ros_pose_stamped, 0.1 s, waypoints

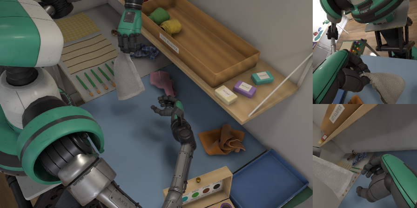R 409 -39 249, -33 90 -29, 94 34 0, 31, tips 15 24 124, 21 70 125, 4 70 125, -13 70 122, -27 72 109. L 378 116 424, 0 0 -100, 73 68 0, 0, tips 17 -43 123, 21 -57 125, 4 -55 124, -12 -52 122, -27 -54 109. Base. Camera -26 -653 1092, 38 55 -75, 83 -56 1
right_pose: {position: {x: 0.4092, y: -0.0393, z: 0.2491}, orientation: {x: -0.460, y: -0.659, z: -0.341, w: 0.487}}
right_gripper: {position: 0.0308}
right_thumb: {thumb_x: 0.0151, thumb_y: 0.0240, thumb_z: 0.1243}
right_index: {index_x: 0.0211, index_y: 0.0698, index_z: 0.1255}
right_middle: {middle_x: 0.0040, middle_y: 0.0699, middle_z: 0.1252}
right_ring: {ring_x: -0.0129, ring_y: 0.0701, ring_z: 0.1218}
right_little: {little_x: -0.0273, little_y: 0.0720, little_z: 0.1094}
left_pose: {position: {x: 0.3782, y: 0.1162, z: 0.4243}, orientation: {x: 0.399, y: 0.917, z: 0.002, w: 0.000}}
left_gripper: {position: 0.0000}
left_thumb: {thumb_x: 0.0167, thumb_y: -0.0427, thumb_z: 0.1226}
left_index: {index_x: 0.0211, index_y: -0.0574, index_z: 0.1252}
left_middle: {middle_x: 0.0038, middle_y: -0.0546, middle_z: 0.1237}
left_ring: {ring_x: -0.0122, ring_y: -0.0518, ring_z: 0.1220}
left_little: {little_x: -0.0271, little_y: -0.0536, little_z: 0.1094}
base: {forward: 0.0000, left: 0.0000, turn_left: 0.000}

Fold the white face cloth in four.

right_pose: {position: {x: 0.4089, y: -0.0391, z: 0.2494}, orientation: {x: -0.460, y: -0.659, z: -0.341, w: 0.487}}
right_gripper: {position: 0.0310}
right_thumb: {thumb_x: 0.0153, thumb_y: 0.0242, thumb_z: 0.1244}
right_index: {index_x: 0.0211, index_y: 0.0698, index_z: 0.1254}
right_middle: {middle_x: 0.0040, middle_y: 0.0700, middle_z: 0.1252}
right_ring: {ring_x: -0.0128, ring_y: 0.0696, ring_z: 0.1218}
right_little: {little_x: -0.0275, little_y: 0.0705, little_z: 0.1094}
left_pose: {position: {x: 0.3770, y: 0.1159, z: 0.4250}, orientation: {x: 0.446, y: 0.895, z: 0.002, w: 0.000}}
left_thumb: {thumb_x: 0.0168, thumb_y: -0.0501, thumb_z: 0.1198}
left_index: {index_x: 0.0205, index_y: -0.0515, index_z: 0.1229}
left_middle: {middle_x: 0.0038, middle_y: -0.0552, middle_z: 0.1235}
left_ring: {ring_x: -0.0122, ring_y: -0.0517, ring_z: 0.1220}
